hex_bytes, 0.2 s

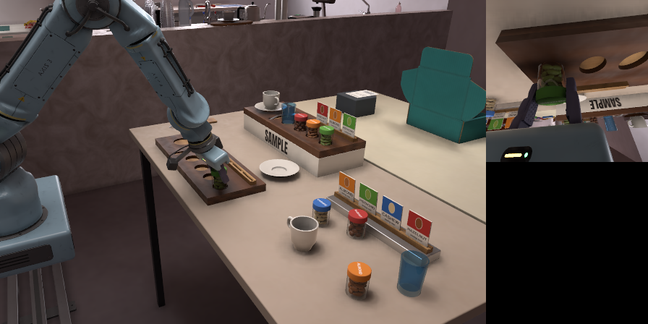R -75 486 992, 29 93 22, -58 -1 81, 40. Base. Camera 542, 0 42 91, 100 0 0

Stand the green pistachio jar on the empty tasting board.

8148008228008008008B6800800800
